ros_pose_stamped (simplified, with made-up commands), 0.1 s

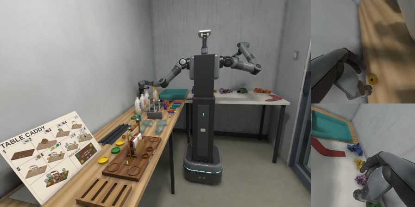R 439 -349 440, 0 0 -100, 71 71 0, 46, tips 17 15 124, 26 78 125, 6 78 125, -15 78 121. L 192 782 68, -10 14 -99, -95 -32 5, 42, tips 17 -18 123, 26 -76 125, 6 -76 124, -13 -40 67. Base. Camera -1689 9 545, 92 29 -27, 28 -96 -6
right_pose: {position: {x: 0.4386, y: -0.3487, z: 0.4403}, orientation: {x: 0.383, y: 0.924, z: 0.001, w: 0.000}}
right_gripper: {position: 0.0463}
right_thumb: {thumb_x: 0.0166, thumb_y: 0.0154, thumb_z: 0.1236}
right_index: {index_x: 0.0264, index_y: 0.0782, index_z: 0.1245}
right_middle: {middle_x: 0.0056, middle_y: 0.0783, middle_z: 0.1247}
right_ring: {ring_x: -0.0154, ring_y: 0.0783, ring_z: 0.1210}
left_pose: {position: {x: 0.1915, y: 0.7815, z: 0.0684}, orientation: {x: -0.808, y: 0.583, z: 0.081, w: 0.030}}
left_gripper: {position: 0.0418}
left_thumb: {thumb_x: 0.0166, thumb_y: -0.0180, thumb_z: 0.1232}
left_index: {index_x: 0.0262, index_y: -0.0761, index_z: 0.1248}
left_middle: {middle_x: 0.0056, middle_y: -0.0765, middle_z: 0.1244}
left_ring: {ring_x: -0.0131, ring_y: -0.0402, ring_z: 0.0666}
base: {forward: 0.0000, left: 0.0000, turn_left: 0.000}

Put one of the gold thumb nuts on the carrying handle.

right_pose: {position: {x: 0.4388, y: -0.3486, z: 0.4403}, orientation: {x: 0.383, y: 0.924, z: 0.001, w: 0.000}}
right_gripper: {position: 0.0465}
right_thumb: {thumb_x: 0.0167, thumb_y: 0.0155, thumb_z: 0.1236}
right_index: {index_x: 0.0261, index_y: 0.0780, index_z: 0.1246}
right_middle: {middle_x: 0.0056, middle_y: 0.0785, middle_z: 0.1247}
right_ring: {ring_x: -0.0155, ring_y: 0.0778, ring_z: 0.1210}
left_pose: {position: {x: 0.1906, y: 0.7850, z: 0.0523}, orientation: {x: -0.811, y: 0.579, z: 0.081, w: 0.030}}
left_thumb: {thumb_x: 0.0169, thumb_y: -0.0181, thumb_z: 0.1236}
left_middle: {middle_x: 0.0056, middle_y: -0.0766, middle_z: 0.1243}
left_ring: {ring_x: -0.0131, ring_y: -0.0402, ring_z: 0.0667}
